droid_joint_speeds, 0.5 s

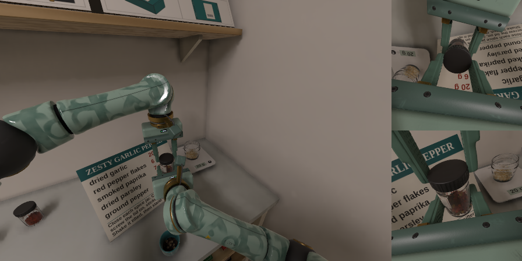R joints 47 8 -61 111 135 86 31, 555 46 157, 94 26 -24, 26 -96 -3, 42. L joints 109 12 -88 71 138 -119 -65, 551 44 213, 2 0 -100, -25 97 0, 46. Torso joints 306. Base. Camera 169 -10 509, 87 -10 -48, -12 -99 0

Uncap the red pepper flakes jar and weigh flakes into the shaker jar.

[0.00, 0.00, 0.00, 0.00, 0.00, 0.00, 0.00, 0.70, 0.27, -0.03, -0.43, -0.01, 0.18, 0.39, 1.75, 0.67, 0.000, 0.000, 0.000, 0.000]
